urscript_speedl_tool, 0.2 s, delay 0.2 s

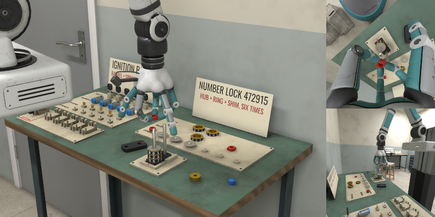R -31 460 1136, 0 100 1, 67 0 74, 18, tips 0 -17 132, 93 -30 143, 11 14 132, -10 14 133, -97 -31 142. Base. Camera 593, -1 35 94, 100 1 0

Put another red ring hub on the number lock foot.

speedl(in_tool([-0.003, 0.000, 0.070, -0.02, -0.03, 0.00]), a=5)
rq_move(249)
set_thumb([0.000, 0.000, 0.000])
set_index([0.000, 0.000, 0.000])
set_middle([0.000, 0.000, 0.000])
set_ring([0.000, 0.000, 0.000])
set_little([0.000, 0.000, 0.000])
set_base([0.000, 0.000, 0.00])
